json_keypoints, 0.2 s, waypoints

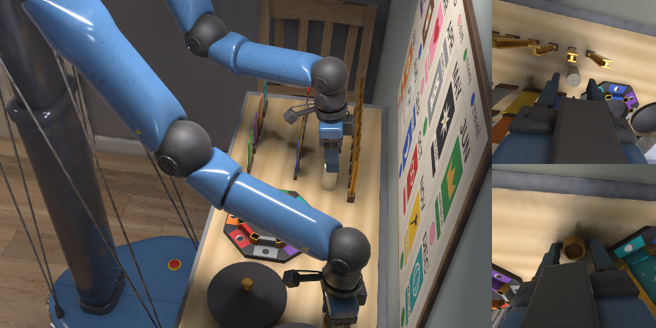R 601 -374 28, 0 0 -100, 25 -97 0, 60. L 567 1 108, 14 0 -99, 0 -100 0, 54. Base. Camera 544 -963 989, -13 71 -69, 98 18 0
{"right": {"points": [600.4, -373.6, 147.9, 590.6, -334.9, 27.9, 610.8, -412.3, 28.0]}, "left": {"points": [549.9, 1.4, 226.4, 566.5, -36.0, 107.6, 566.7, 38.0, 107.5]}, "base": [0.0, 0.0, 0.000]}

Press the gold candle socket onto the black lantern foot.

{"right": {"points": [601.3, -373.0, 148.6, 595.9, -353.9, 28.6, 606.0, -392.6, 28.6]}, "left": {"points": [549.4, 1.5, 226.6, 566.1, -35.8, 107.9, 566.3, 38.2, 107.7]}, "base": [0.1, -0.1, 0.000]}
